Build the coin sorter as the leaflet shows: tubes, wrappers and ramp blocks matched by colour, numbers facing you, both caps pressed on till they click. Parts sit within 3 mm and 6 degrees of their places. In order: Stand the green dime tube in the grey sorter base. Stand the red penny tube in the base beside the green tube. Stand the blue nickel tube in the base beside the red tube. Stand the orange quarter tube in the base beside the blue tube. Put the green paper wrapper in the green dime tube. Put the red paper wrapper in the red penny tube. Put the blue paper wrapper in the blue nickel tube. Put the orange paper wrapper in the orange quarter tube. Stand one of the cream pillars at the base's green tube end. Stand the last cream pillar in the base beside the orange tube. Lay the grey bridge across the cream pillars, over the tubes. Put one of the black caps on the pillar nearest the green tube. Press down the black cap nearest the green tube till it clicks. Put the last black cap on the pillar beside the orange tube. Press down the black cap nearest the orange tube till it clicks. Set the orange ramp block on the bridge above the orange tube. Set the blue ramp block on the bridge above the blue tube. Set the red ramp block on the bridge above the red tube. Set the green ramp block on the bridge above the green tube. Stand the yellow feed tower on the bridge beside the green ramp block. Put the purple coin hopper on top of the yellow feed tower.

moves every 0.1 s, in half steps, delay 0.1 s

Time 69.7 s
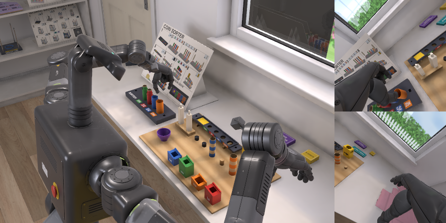C533 R566675436500600500585500553096t515488623i521606624m504606625r487607622l472604602e518666361 L492705607499600503415501448026t515482624i515425626m506456574r490459565l479461559e394670600

L567502403e581498509
L565500403498500501500e588496505
L563500406e591496500
L563502406498500499500e594500495
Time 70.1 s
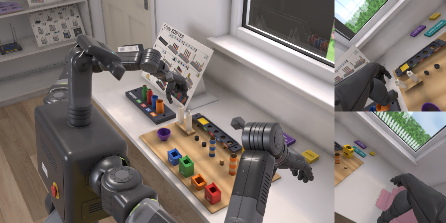C533 R566675436500600500585500553096t515488623i521606624m504606625r487607622l472604602e518666361 L506706587499600502415500448026t515482624i515425626m506456574r490459566l479461560e412669601

L563502406e598500488
L562502406e601500481
L563502404498500499500e604500472
L563504404e603500466
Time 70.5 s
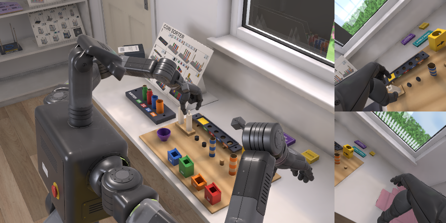C533 R566675436500600500585500553096t515488623i521606624m504606625r487607622l472604602e518666361 L519707567500600501415500448026t515482624i515425626m506456574r490459566l479461560e433669597

L563508406e600502458
L559512411e593504454
L550522424e577510456
L536528442
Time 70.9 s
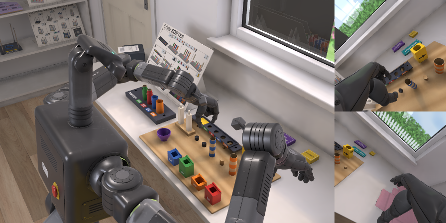C533 R566676435500600500585500552096t515488623i521606624m504606625r487607622l472604602e518666361 L533711547500600500415500447026t515482624i515425626m506456574r490459566l479461560e452670588

L520528468
L507522488
L499512498
L498504499
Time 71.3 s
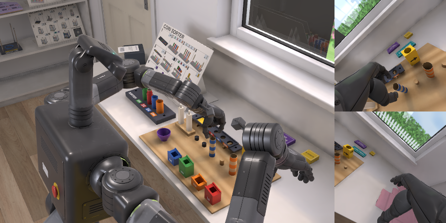C533 R566675436500600500585500553096t515488623i521606624m504606625r487607622l472604602e518666361 L535715544500600500415500447026t515482624i515425626m506456574r490459566l479461560e456673585

hold
hold
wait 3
L495496504
hold
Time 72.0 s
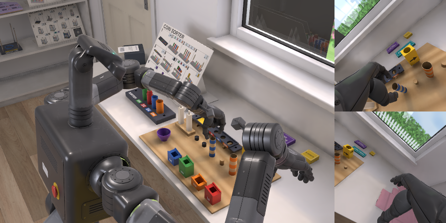C533 R566675436500600500585500553096t515488623i521606624m504606625r487607622l472604602e518666361 L535715543500600500415500448026t515482624i515425626m506456574r490459566l479461560e456673585

hold
hold
L498506501t500495500i500505500
L498514501
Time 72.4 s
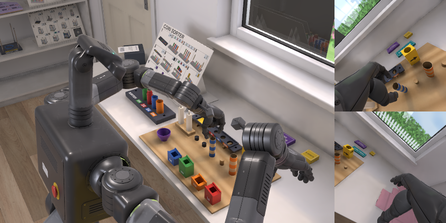C533 R566675436500600500585500553096t515488623i521606624m504606625r487607622l472604602e518666361 L535716544500600500415500448025t515481624i515426626m506456574r490459566l479461560e455673585

L498522501i500506500
L496524501t500496500i500506500
L496522501i500506500
L498516501t500497500i500506500
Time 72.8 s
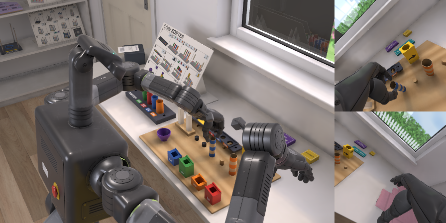C533 R566675436500600500585500553096t515488623i521606624m504606625r487607622l472604602e518666361 L535721544500600500415500448015t515475624i515434626m506456574r490459566l479461560e455676585

Lt500496500i500506500
L498502501i500506500
Lt499496500
L496494501t500497499i501506498
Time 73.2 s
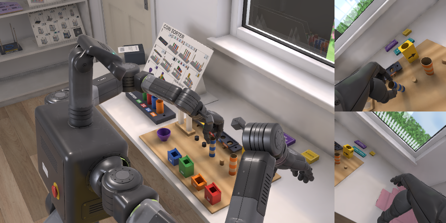C533 R566675436500600500585500553096t515488623i521606624m504606625r487607622l472604602e518666361 L535722544500600500415500448011t515473625i515438626m506456574r490459566l479461560e455677585

L496478501t501491498i502510497m500500497r500500497l500500498
L498454501t501487496i502513495l501500497e502472501
L497422503m500500497r500500497e502454501
L491400511t502486497i502513496m500500497r500500497l501499497e497446503
